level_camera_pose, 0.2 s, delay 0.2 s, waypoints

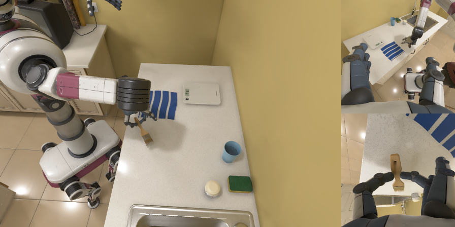R -156 864 595, 24 93 -27, 85 -7 51, 12, tips 0 -18 129, 23 86 142, 0 12 131, -23 81 144. L -312 477 1005, 56 50 -66, -75 -3 -66, 126, tips 0 76 145, 23 -74 147, 0 -74 147, -23 -74 147. Camera 1834, 0 79 61, 100 0 0
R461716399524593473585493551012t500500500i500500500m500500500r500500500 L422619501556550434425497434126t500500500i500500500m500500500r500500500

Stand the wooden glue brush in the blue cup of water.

R461716399524593473585493552000t500507496i500497502m500489493r500497501 L422619501556549434425497434126
